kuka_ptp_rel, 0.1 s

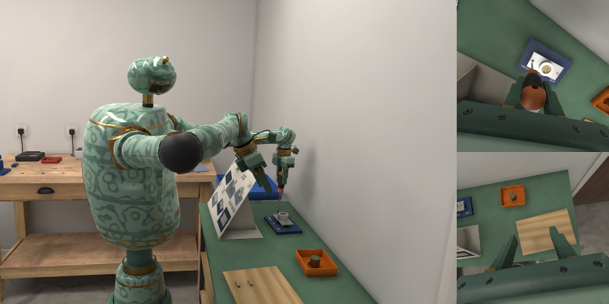R joints 110 57 -93 129 108 -94 -93, 439 -200 353, 46 12 -88, 25 -97 0, 59. L joints 72 39 -57 62 110 -123 88, 567 364 205, -1 -1 -100, 48 -88 0, 32. Torso joints 427. Base. Camera 343 -1260 686, -2 98 -21, 100 2 4

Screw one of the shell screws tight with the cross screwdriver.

L: PTP_REL {A1 -0.30, A2 -0.06, A3 -0.05, A4 -0.19, A5 -0.52, A6 0.68, A7 0.90}
L: GRIP(0.0)
